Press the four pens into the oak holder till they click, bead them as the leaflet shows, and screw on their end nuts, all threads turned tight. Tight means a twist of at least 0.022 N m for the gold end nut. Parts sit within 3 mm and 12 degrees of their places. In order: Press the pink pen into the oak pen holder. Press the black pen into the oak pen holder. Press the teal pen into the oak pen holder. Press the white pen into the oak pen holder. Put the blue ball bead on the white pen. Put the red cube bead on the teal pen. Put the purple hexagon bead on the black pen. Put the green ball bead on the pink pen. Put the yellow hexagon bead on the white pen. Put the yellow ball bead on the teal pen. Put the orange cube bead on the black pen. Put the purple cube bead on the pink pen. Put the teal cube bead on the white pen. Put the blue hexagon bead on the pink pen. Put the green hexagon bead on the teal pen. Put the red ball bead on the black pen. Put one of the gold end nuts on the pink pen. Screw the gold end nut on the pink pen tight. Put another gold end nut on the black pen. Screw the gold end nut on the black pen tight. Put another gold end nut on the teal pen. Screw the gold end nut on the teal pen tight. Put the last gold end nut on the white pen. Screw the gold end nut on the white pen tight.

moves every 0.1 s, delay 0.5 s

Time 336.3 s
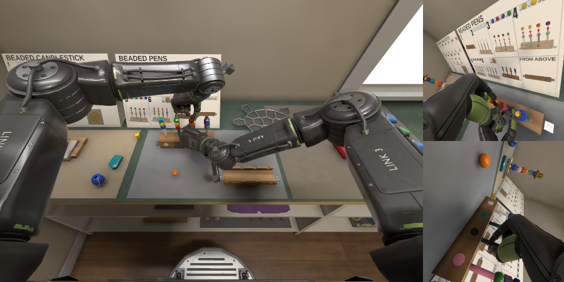C550 R482619362501540592400499501000t511539624i516557625m507546563r490543556l478542551e569556312 L482600362500600500574500432005t516467624i516438624m507456569r491460562l479460556e432541313 E500550

Lt499485496i503513495
Lt499484496r500500501
L499500499i502513495
Lt499484496m500500501
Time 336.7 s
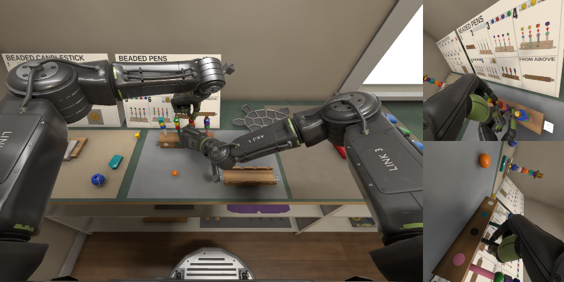C550 R482619362501540592400499501000t511539624i516557625m507546563r490543556l478542551e569556312 L482599362500600500574500432000t514464624i517443625m507456570r491460563l479460557e432541313 E500550

hold
Lt502489497i500508497
Lt498494498i502503499
Lt492499499i504497501
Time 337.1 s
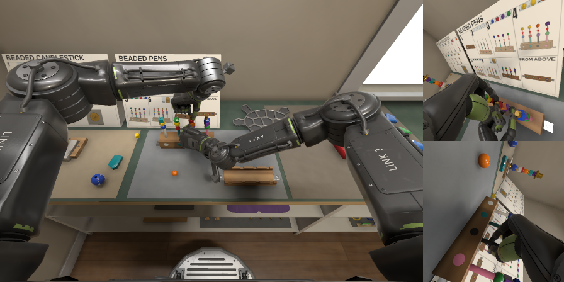C550 R482619362500540592400499501000t511539624i516557625m507546563r490543556l478542551e569556312 L483599362500600500573500432000t513463625i520444624m507456570r491460563l479460557e432541313 E500550

Lt490501499i505495501
Lt493502499i502493501
Lt502505499i497493500
Lt509506500i492494500
Lt510505500i490496500
